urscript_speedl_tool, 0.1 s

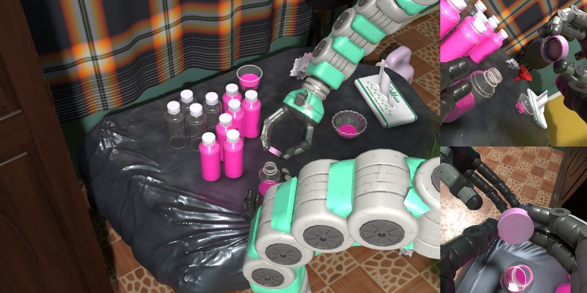R 97 993 899, -55 58 -60, -81 -19 55, 24, tips 0 -21 145, 12 21 146, -12 20 146. L 78 1041 837, -6 5 100, 65 -75 8, 79, tips 0 49 145, 12 -48 147, -12 -48 147. Camera 1240, -2 74 68, 100 3 0

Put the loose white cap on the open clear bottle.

speedl(in_tool([-0.042, 0.018, 0.013, 0.30, -0.56, -0.28]), a=5) # right
rq_move(236) # right
set_thumb([0.000, -0.021, 0.020]) # right
set_index([0.000, 0.018, 0.018]) # right
set_middle([0.000, 0.018, 0.010]) # right
speedl(in_tool([-0.079, -0.039, 0.034, 0.16, -0.10, 0.65]), a=5) # left
rq_move(94) # left
set_thumb([0.000, 0.000, 0.000]) # left
set_index([0.000, 0.000, 0.000]) # left
set_middle([0.000, 0.000, 0.000]) # left
